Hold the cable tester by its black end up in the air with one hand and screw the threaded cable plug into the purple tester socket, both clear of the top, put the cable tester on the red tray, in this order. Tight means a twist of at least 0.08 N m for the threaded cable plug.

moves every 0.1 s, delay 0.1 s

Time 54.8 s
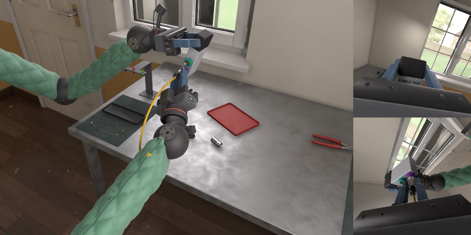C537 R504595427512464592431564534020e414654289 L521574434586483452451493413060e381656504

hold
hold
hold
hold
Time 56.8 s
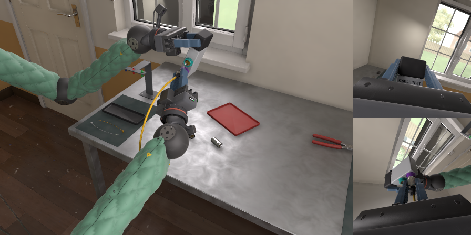C537 R504595427512464592431564534020e414654289 L521573434586482452451493413060e381656504

hold
hold
hold
R499499499500501500511
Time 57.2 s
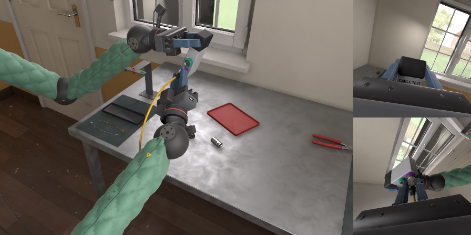C537 R504595427512464592431564534020e414654289 L521573434586483452451493413060e381656504

hold
R499498499500500500500
hold
R498498500499500498500
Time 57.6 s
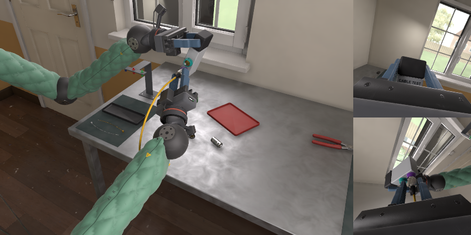C537 R504595427512464592431564534031e414654289 L521574434586483452450493413060e381656504

R498499500493499488500
R498499500487498477500e519479498
R498498499481497467500
R498500500477496461500
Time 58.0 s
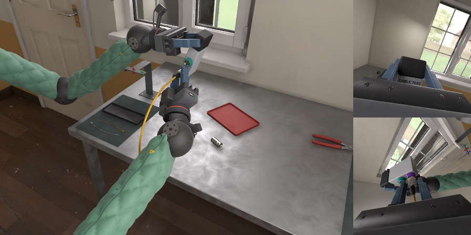C537 R504595427503475597448583523031e421646285 L521574434586483452450493413060e381656504

R499499499475496457500
R498500499475496457500
R498498499474496455500e528450491
R499499499473496455500
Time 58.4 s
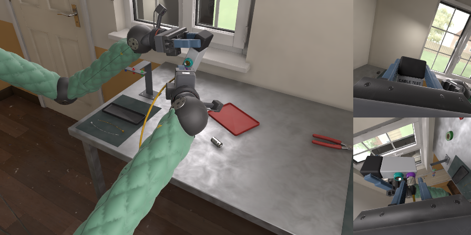C537 R504596427493510599502600490031e431629279 L521574434586483452450493413060e381656504

R499500499473496456500
R499499499474496456500
R500499499475496456500
R500498499474496457500
